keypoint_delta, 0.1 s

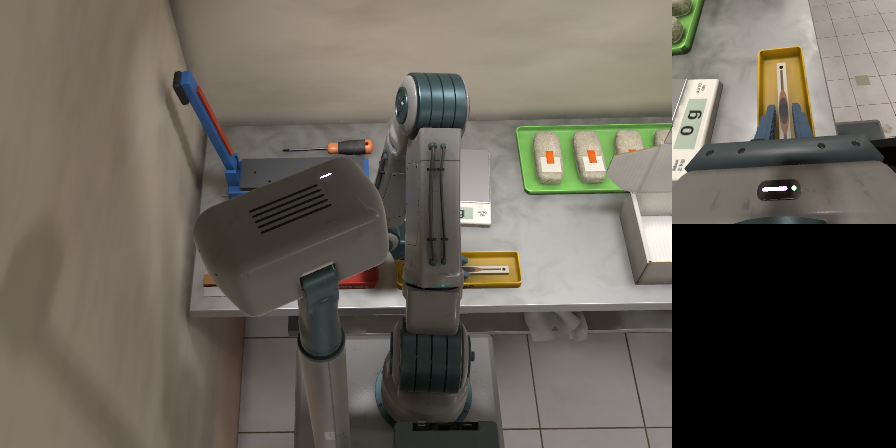R 209 1441 810, 75 66 0, 0 1 -100, 23. Base. Camera 2315, -3 84 54, 100 3 0

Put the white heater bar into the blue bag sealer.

R495478505502500498496500483 B500500500
